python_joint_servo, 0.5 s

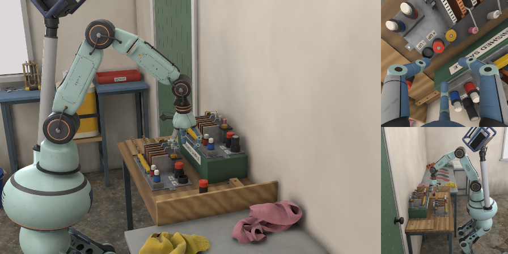R joints 16 12 110 13 47 -46, 423 -93 140, 7 10 -99, 92 37 10, 63, tips 0 -40 147, 35 19 147, -34 20 147. Torso joints 214. Base. Camera -87 -1645 782, 31 89 -33, 94 -33 -1
arm.servo_j([0.278, 0.201, 1.914, 0.220, 0.826, -0.805])
arm.gripper.move(0.063)
arm.move_thumb(0.000, -0.040, 0.147)
arm.move_index(0.035, 0.019, 0.147)
arm.move_middle(-0.034, 0.020, 0.147)
torso.move(0.214)
base.move(0.000, 0.000, 0.000)

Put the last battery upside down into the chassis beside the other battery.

arm.servo_j([0.607, 0.381, 1.754, 0.484, 0.872, -0.772])
arm.gripper.move(0.065)
arm.move_thumb(0.000, -0.040, 0.146)
arm.move_index(0.035, 0.020, 0.147)
arm.move_middle(-0.035, 0.020, 0.147)
